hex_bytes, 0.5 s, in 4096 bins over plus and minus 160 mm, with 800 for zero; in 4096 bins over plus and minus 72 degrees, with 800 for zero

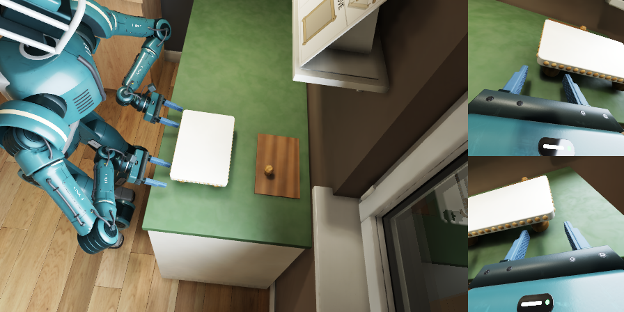R -122 1118 588, 94 34 -8, -8 0 -100, 70. L -99 1114 842, 93 36 -10, -10 -2 -99, 70. Base. Camera 1165, 9 85 52, 99 -11 0

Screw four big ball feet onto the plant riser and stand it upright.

975C587178008008005D59843AC7118057FE7FE5D4800800800
